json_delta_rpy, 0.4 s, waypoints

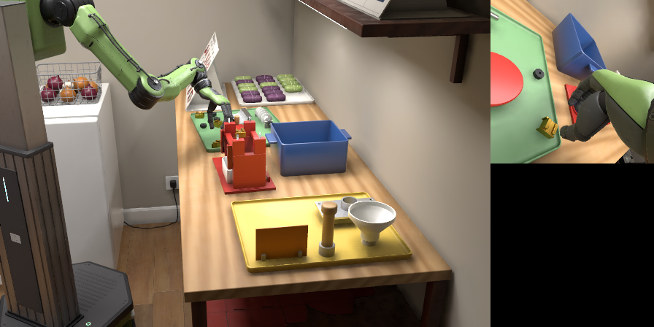R 347 -522 90, -27 -10 -96, 2 -100 10, 40, tips 15 19 125, 21 74 125, 4 74 126, -12 75 122. Base. Camera -1261 -1454 763, 81 42 -40, 45 -89 -1

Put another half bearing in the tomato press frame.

{"arm": {"position": {"x": 0.5, "y": 7.0, "z": -19.7}, "rotation": {"roll": 2.8, "pitch": 1.6, "yaw": -1.6}, "thumb": {"thumb_x": 0.1, "thumb_y": -0.2, "thumb_z": 0.0}, "index": {"index_x": 0.0, "index_y": 0.1, "index_z": 0.0}, "middle": {"middle_x": 0.0, "middle_y": -0.3, "middle_z": 0.0}, "ring": {"ring_x": 0.0, "ring_y": -0.3, "ring_z": -0.8}}, "base": {"forward": -0.2, "left": 0.0, "turn_left": 0.0}}
